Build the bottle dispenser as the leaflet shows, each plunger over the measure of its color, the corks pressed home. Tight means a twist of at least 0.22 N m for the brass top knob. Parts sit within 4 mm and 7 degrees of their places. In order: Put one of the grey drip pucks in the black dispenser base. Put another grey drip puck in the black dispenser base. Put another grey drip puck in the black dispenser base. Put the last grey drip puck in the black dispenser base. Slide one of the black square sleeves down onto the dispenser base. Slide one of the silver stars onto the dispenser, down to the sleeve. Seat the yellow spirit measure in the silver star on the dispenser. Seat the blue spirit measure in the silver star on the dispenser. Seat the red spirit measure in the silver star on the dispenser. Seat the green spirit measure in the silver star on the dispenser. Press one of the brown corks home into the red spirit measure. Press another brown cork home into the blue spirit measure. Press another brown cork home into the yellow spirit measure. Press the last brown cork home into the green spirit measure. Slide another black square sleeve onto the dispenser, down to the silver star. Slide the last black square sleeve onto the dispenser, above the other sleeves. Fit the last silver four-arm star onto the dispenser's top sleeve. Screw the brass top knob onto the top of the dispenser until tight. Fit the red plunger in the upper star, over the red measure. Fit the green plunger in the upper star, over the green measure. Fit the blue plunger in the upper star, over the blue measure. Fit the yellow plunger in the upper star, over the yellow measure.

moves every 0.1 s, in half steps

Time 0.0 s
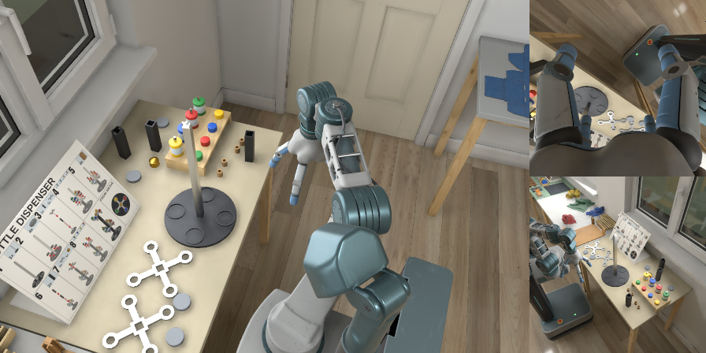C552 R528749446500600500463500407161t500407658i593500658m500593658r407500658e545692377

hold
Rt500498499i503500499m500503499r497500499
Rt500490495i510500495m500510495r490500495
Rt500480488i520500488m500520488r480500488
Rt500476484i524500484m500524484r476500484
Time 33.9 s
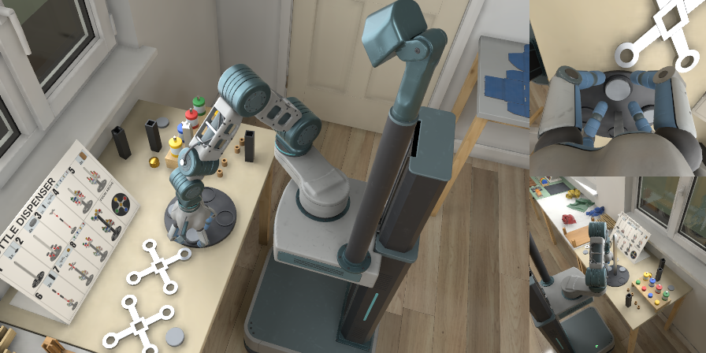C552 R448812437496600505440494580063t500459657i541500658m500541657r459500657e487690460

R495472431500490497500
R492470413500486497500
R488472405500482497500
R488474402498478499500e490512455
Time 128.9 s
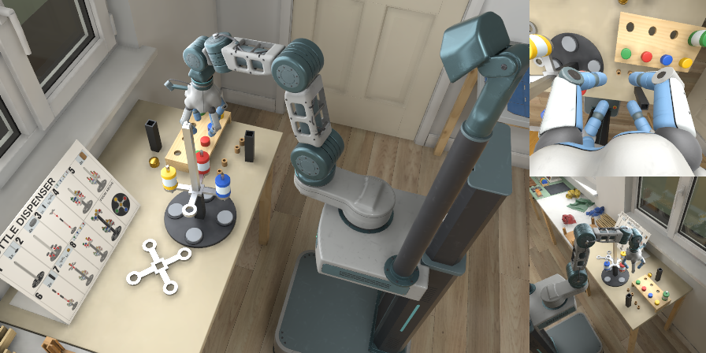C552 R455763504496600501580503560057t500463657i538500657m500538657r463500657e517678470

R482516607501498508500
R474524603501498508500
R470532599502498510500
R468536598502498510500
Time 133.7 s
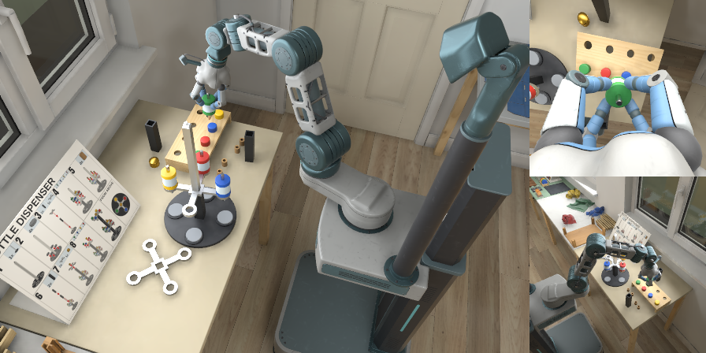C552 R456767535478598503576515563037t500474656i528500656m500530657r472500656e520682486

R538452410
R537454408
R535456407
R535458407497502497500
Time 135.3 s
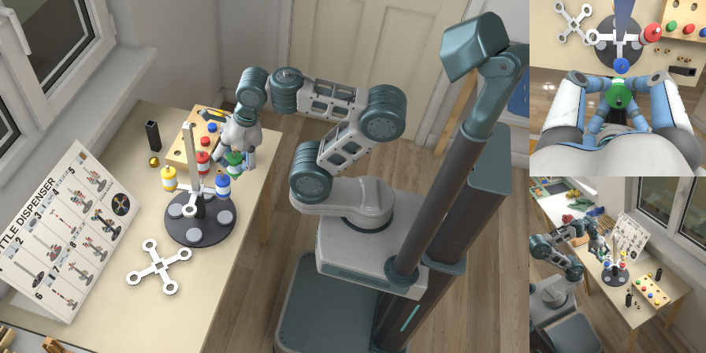C552 R480744451480598504580514559037t500474656i528500656m500529657r472500656e564683436

R462522414
R434530438498500499500
R416536467
R405538489
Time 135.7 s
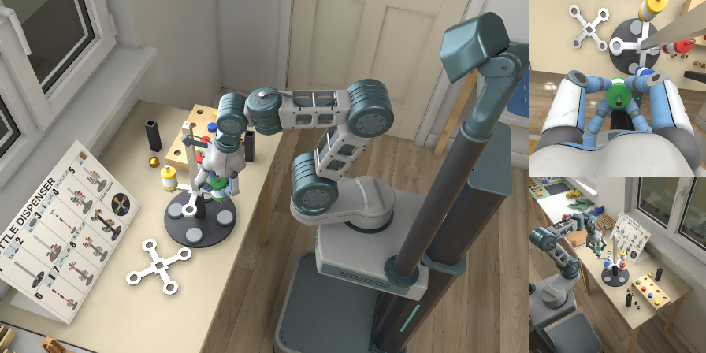C552 R470749438482598503580513559037t500474656i528500656m500529657r472500656e551678435

R408536504t500519491i465499479m500462477
R418532515
R438526519
R458520517
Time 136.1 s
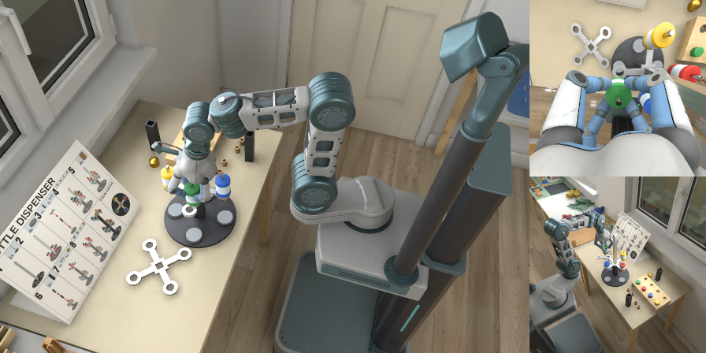C552 R451758439482598503580512559037t500474656i528500656m500529657r472500656e532675435

R474510512
hold
R497500503i465499478m500462476r535499479
hold
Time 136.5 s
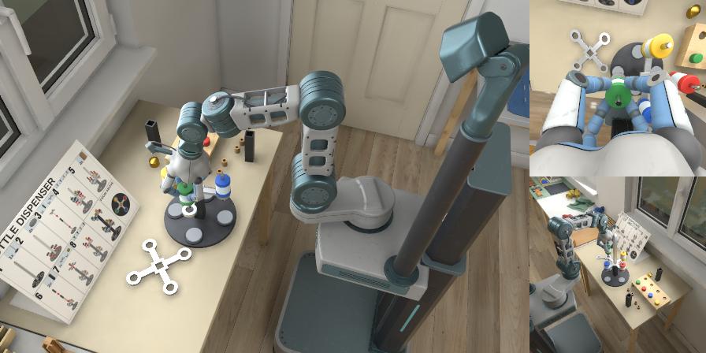C552 R448759440481598503580513559037t500474656i528500656m500529657r472500656e529675436

Ri465499478r535499479
R500500500i465499478r535499479
R500508500502500501500i465499478r535499479
R500518500503500503500i465499478r535499479
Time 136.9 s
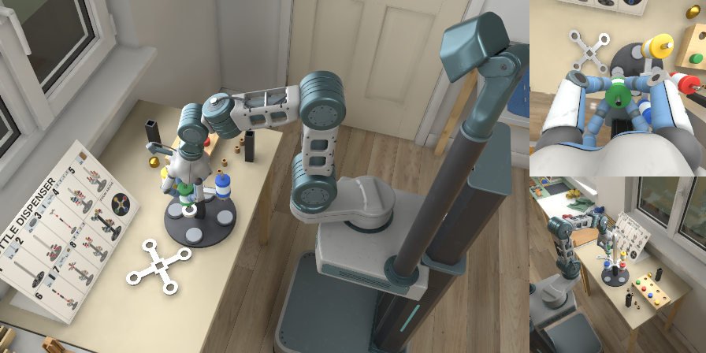C552 R448761440481598504580514559036t500474656i528500656m500529656r472500656e529675436

R500528500i465499478r535499479
R500536500502500501500i465499478r535499479
R499538502i465499478r535499479
R500538500i465498478r535498479
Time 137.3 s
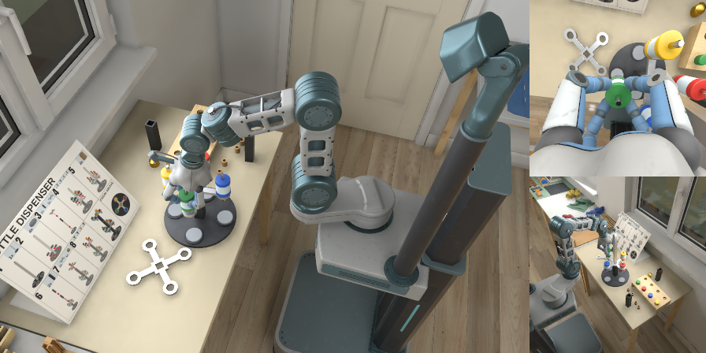C552 R447768440480598505580513559036t500474656i528500656m500529656r472500656e527675436

R502534501t500518492i465498479r535498479
R502530501i465498479r535498479
R500516500i465498479r535498479
Ri465498478r535498479
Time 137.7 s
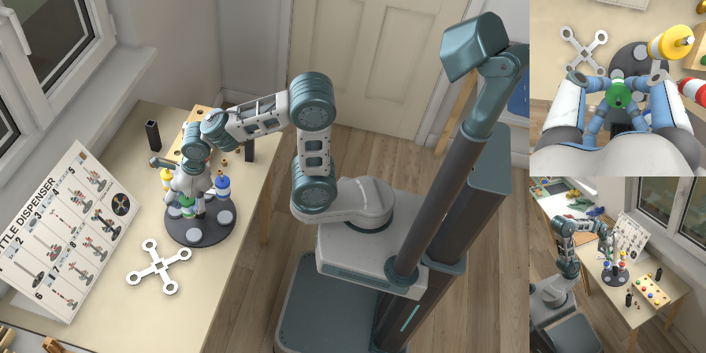C552 R447773440480598505580514559036t500474656i528500656m500529656r472500656e524675436

Ri465498478r535498479
Ri465498478r535498479
Ri465498478r535498479
Rt500510496i481499491m500479490r519499491
Rt500499500i500500501m500501500r499500500
Rt500498500i502500500m500502500r498500500
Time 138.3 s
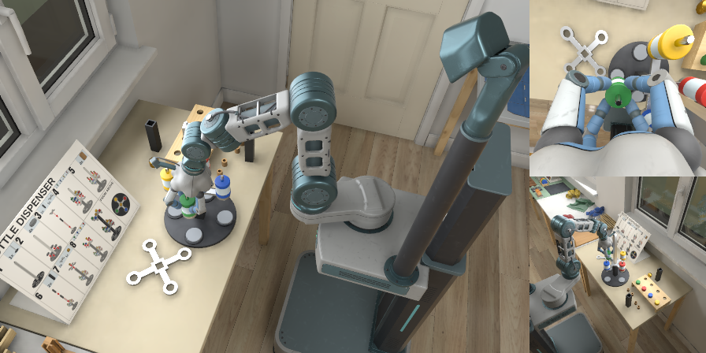C552 R447773440480598505580514559038t500473656i528500656m500530657r471500656e524675435

Rt500496500i504500500m500504500r496500500
R500502500t500492500i507500499m500506500r493500500
Rt500491501i508500500m500507500r492500501
Ri506500501m500505501r495500501
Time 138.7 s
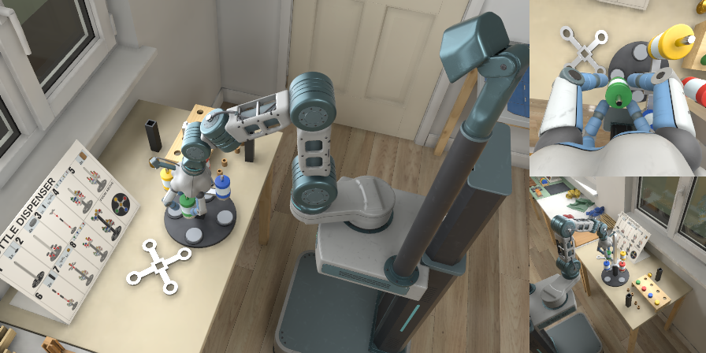C552 R447774440480598505580514559054t500464657i536500656m500537657r464500657e524675435

Rt500497501
hold
Rr499500500
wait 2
R500482500
R502464501
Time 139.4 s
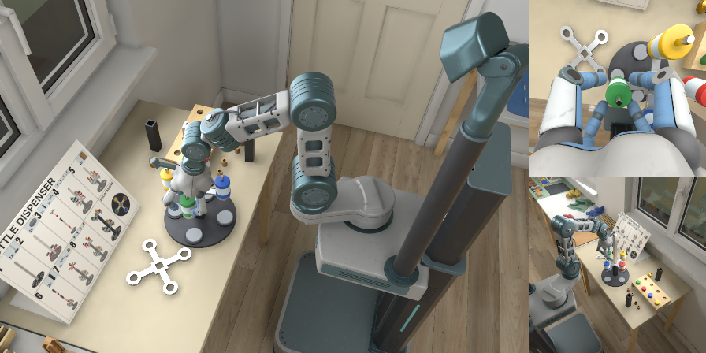C552 R447773440480598505580514559058t500462657i538500657m500539658r462500657e525675435

R504454498
R510454498
R528458492
R546460489t500504500i495500500m500494500r504500500
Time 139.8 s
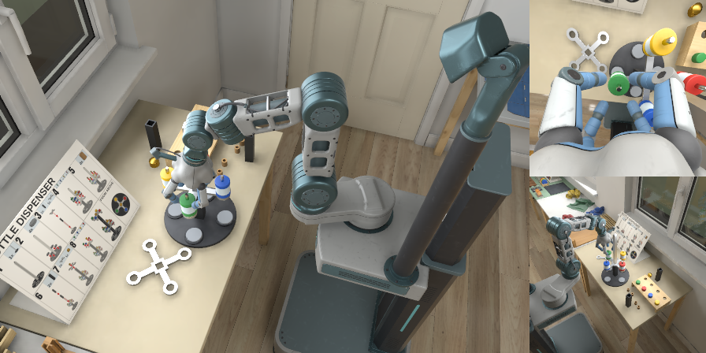C552 R450763439480598504580514559057t500462657i538500657m500538658r462500657e532675435

R556464489
R559466497t500505500r510500500
R568464515500502500500t500504500i495500500m500494500r504500500e579514508
R576460534t500504500i495500500m500495500r504500500e582522511
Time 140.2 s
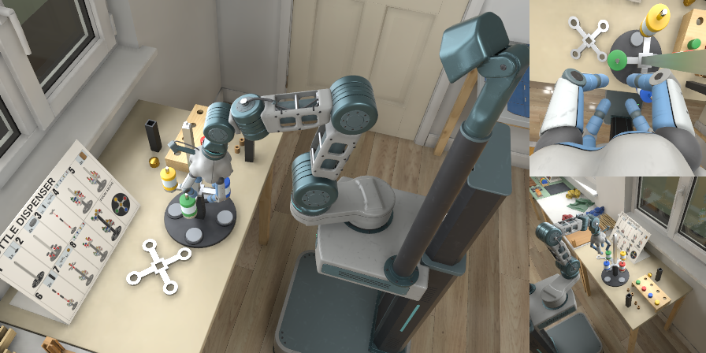C552 R463755439479598505580515559046t500467657i533500657m500532658r469500657e548677435

R570464560500504497500t500504500r503500500e570526509
R557472581500506497500t500503499i496500499m500495498r505500499e549522507
R536480597500506497500t500511496i484500494m500483493r518500494
R522490609498506499500t500503499i495500498m500494498r505500498
